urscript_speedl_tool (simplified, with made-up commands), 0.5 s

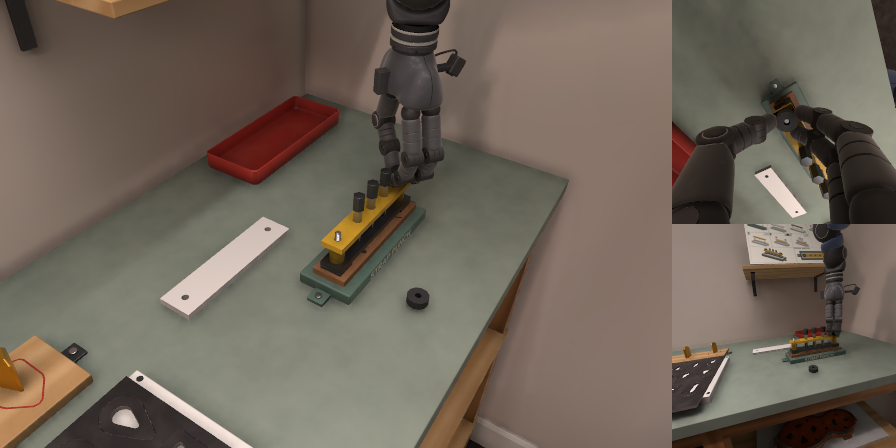R 109 446 701, 1 100 -1, 41 -1 -91, 19, tips 0 -20 176, 15 23 178, -15 20 178. Base. Camera 1403, 2 62 78, 100 -4 0

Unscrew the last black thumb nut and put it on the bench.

speedl(in_tool([-0.003, 0.002, 0.001, 0.00, 0.00, -1.81]), a=5)
rq_move(253)
set_thumb([0.000, 0.026, -0.015])
set_index([0.000, -0.021, -0.010])
set_middle([0.000, -0.021, -0.011])
set_base([0.000, 0.000, 0.000])
